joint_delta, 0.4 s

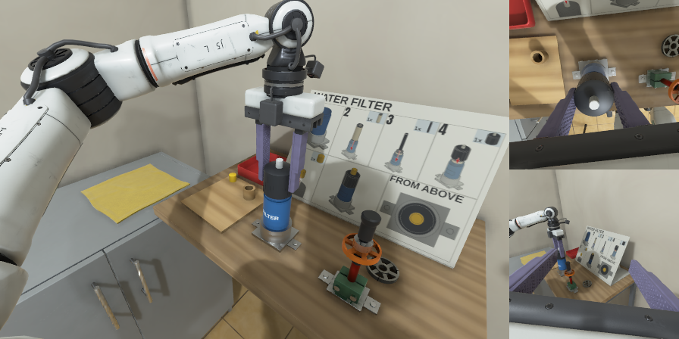R joints 68 134 -41 121 7 55 -49, 316 -306 381, 66 74 -14, 71 -68 -20, 128. L joints 117 41 -96 84 -71 103 42, 494 242 150, 0 0 -100, -4 -100 0, 59. Torso joints 260. Base. Head 35 30. Camera 143 52 395, 71 50 -49, 58 -82 0

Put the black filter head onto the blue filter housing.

R498499502498500500501500 L476500534499482515019497 T499 B500500500
